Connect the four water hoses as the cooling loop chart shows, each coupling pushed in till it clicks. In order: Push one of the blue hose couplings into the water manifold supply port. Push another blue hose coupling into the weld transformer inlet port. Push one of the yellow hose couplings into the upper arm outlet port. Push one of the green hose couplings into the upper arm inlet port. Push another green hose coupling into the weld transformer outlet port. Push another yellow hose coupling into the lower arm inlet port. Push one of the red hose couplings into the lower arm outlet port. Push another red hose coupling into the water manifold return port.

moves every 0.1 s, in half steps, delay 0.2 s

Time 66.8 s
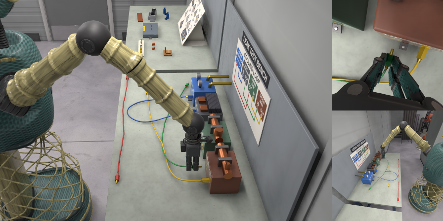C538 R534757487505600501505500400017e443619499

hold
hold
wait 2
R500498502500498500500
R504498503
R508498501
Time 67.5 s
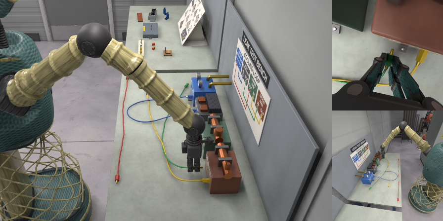C538 R534757487505600500505500400017e443619499

R512498502
R512500502
R510500502
R510498502
R510498502
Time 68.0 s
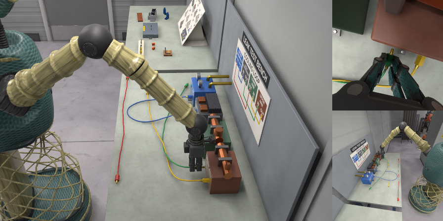C538 R537757488505600500506500400017e444621500

R510498502
R512498502
R512498502
R514500500
R516500500
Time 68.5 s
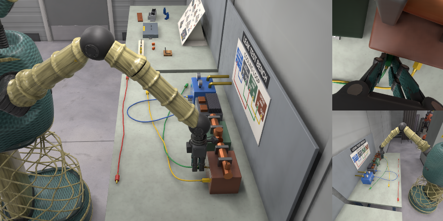C538 R539757488505600500505500400017e446623500

R514500500
R518500501
R522500501
R524502502
R502502500500500500500
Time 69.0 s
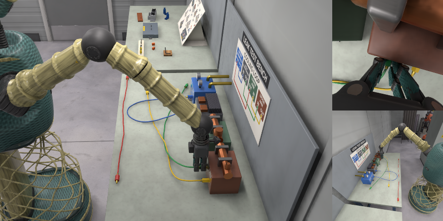C538 R541757488504600501506500400017e447625500

R502500500500500498500
hold
hold
hold
hold
